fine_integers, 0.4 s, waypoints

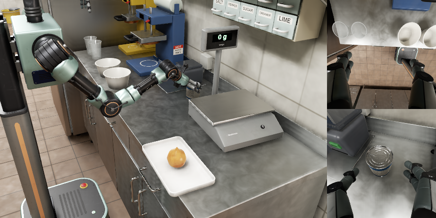R 728 -148 86, 70 31 -65, 41 -91 1, 103, tips 0 -61 145, 12 59 147, -12 59 147. L 402 578 386, 0 0 -100, 0 -100 0, 126, tips 0 75 145, 12 -74 147, -12 -74 147. Camera -35 -1370 761, 39 78 -49, 89 -45 0
72774,-14799,8620,-26487,-5653,-12248,10289,0,-6067,14546,1151,5922,14687,-1151,5942,14655,40155,57825,38589,-31414,5,34,12610,0,7515,14544,1152,-7409,14653,-1151,-7409,14653

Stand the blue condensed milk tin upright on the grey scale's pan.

76509,-12448,5141,-26491,-5648,-12291,10330,0,-6084,14542,1151,5946,14684,-1152,6042,14642,40164,57857,38571,-31408,4,21,12610,0,7515,14544,1152,-7409,14652,-1151,-7410,14652
